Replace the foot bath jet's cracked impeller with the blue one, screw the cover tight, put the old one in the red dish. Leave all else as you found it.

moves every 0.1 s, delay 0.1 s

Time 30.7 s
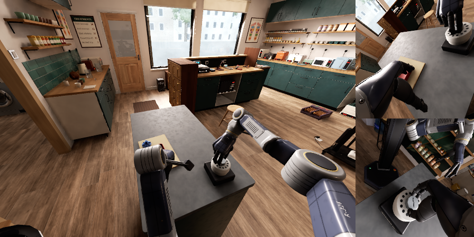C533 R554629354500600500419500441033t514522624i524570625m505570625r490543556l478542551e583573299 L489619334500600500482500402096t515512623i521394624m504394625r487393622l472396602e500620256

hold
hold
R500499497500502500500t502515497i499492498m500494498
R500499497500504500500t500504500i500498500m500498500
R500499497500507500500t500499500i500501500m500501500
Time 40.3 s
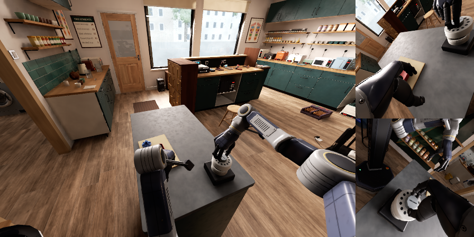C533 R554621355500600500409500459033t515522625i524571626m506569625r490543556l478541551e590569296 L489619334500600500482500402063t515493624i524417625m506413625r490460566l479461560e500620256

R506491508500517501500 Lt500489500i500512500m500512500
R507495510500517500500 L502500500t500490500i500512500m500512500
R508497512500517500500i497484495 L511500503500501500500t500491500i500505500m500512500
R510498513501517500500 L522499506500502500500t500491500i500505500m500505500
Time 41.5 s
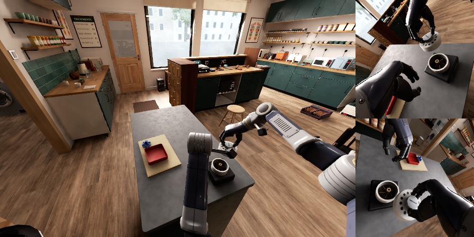C533 R567618372500600500407500537033t514522624i524571625m506569625r490543556l478541551e598568289 L530619347499600499470499405014t516467623i523438624m506438624r490460565l478461558e508611259

R510499514500517500500t503529491m500487496 L548502515501504499500t499507502r500500502l500500502e509483514
R510498513501517499500 L543507514501504499500l500500502
R509498512501516499500 L531515510501504499500
R508499511500514500500 L519522506500504499500
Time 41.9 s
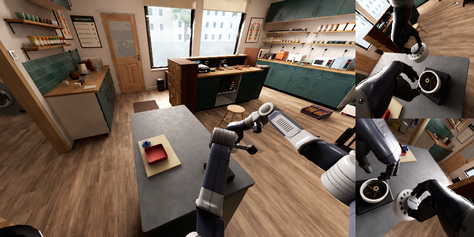C533 R573618379500600500420500560033t514522624i524571625m507570626r490543556l478541551e599567289 L550622353499600500464499407021t515471624i523436625m507435625r490460566l479461559e511603264

R505499508500511500500t503527492i497484496m500488496 L508523503500503499500
R502498505501507499500 L502519500501502499500
R500498501501503500500 L499510499
R500498499i498485496
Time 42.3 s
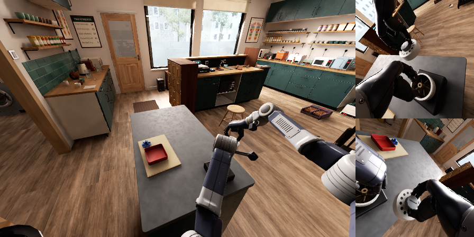C533 R575618382500600500430500571033t515522624i524571625m507570626r490543556l478541551e599567289 L554631354499600500460500408021t515471624i523436625m507435625r490460566l479461559e510606265

hold
R498499499500500499500t503526492 L499500499
hold
hold
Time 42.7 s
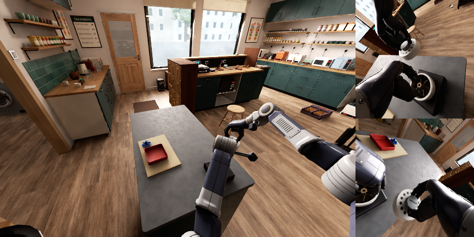C533 R575618383500600500430500571033t515522624i524571625m507570626r490543556l478541551e599567289 L554631354500600500460500408021t515471624i523436625m507435625r490460566l479461559e509606265

R499499498
hold
L498498498
hold
hold
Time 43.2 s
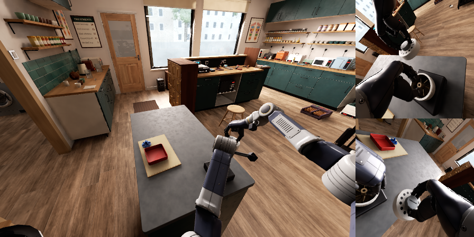C533 R575618383500600500430500571033t515522624i524571625m507570626r490543556l478541551e599567289 L554631354500600500460500408021t515471624i523436625m507435625r490460566l479461559e509606265

L498506499
L498513499
L498515499
L498512499
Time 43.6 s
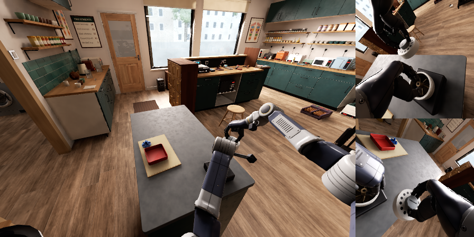C533 R575618383500600500430500571033t515522624i524571625m507570626r490543556l478541551e599567289 L554633354500600500460500408021t515471624i523436625m507435625r490460566l479461559e508608265

L498507499
L499502499
hold
hold
